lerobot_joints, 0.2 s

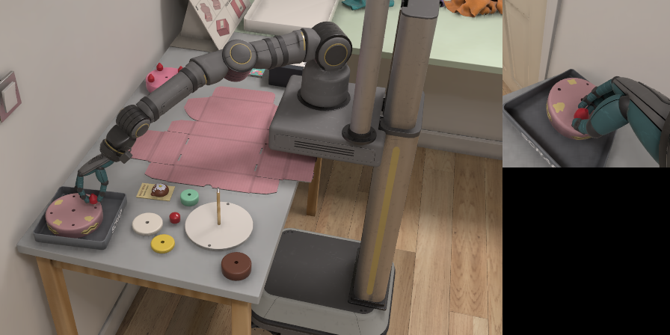R joints -31 84 52 34 -73 37 59, 537 503 71, -10 32 -94, 96 29 0, 17, tips 13 25 104, 18 54 105, 3 55 105. Torso joints 577. Base. Camera -126 1564 1120, 19 -76 -62, -97 -25 1
{"j1.pos": -30.6, "j2.pos": 84.0, "j3.pos": 51.6, "j4.pos": 34.0, "j5.pos": -72.5, "j6.pos": 36.5, "j7.pos": 59.0, "grip.pos": 21, "thumb_x.pos": 12.8, "thumb_y.pos": 25.3, "thumb_z.pos": 103.7, "index_x.pos": 17.6, "index_y.pos": 53.7, "index_z.pos": 105.1, "middle_x.pos": 3.3, "middle_y.pos": 55.3, "middle_z.pos": 105.3, "t1.pos": 577.0, "forward.pos": 0.0, "left.pos": 0.0, "turn_left.pos": 0.0}

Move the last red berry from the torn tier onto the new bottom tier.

{"j1.pos": -24.7, "j2.pos": 76.7, "j3.pos": 50.1, "j4.pos": 46.2, "j5.pos": -73.2, "j6.pos": 35.5, "j7.pos": 63.8, "grip.pos": 1, "thumb_x.pos": 12.9, "thumb_y.pos": 31.3, "thumb_z.pos": 102.5, "index_x.pos": 17.5, "index_y.pos": 49.5, "index_z.pos": 104.3, "middle_x.pos": 3.3, "middle_y.pos": 51.8, "middle_z.pos": 104.3, "t1.pos": 577.0, "forward.pos": 0.0, "left.pos": 0.0, "turn_left.pos": 0.0}
